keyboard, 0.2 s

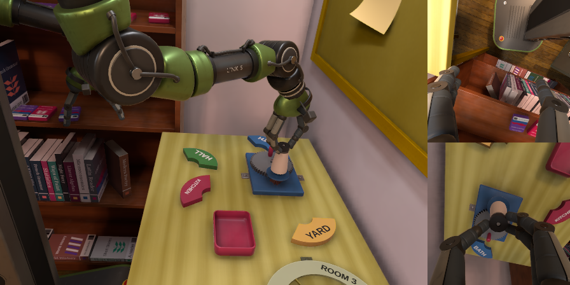R 205 405 685, 0 100 0, -91 -1 -41, 24, tips 0 -23 145, 12 20 146, -12 16 145. L -311 426 809, 9 100 3, -95 10 -28, 126, tips 0 75 145, 12 -74 147, -12 -74 147. Camera 1339, 4 51 86, 100 -7 0

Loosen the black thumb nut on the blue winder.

R> r1 e15 z6 thumb 0 -4 0 index 0 5 0 middle 0 5 0
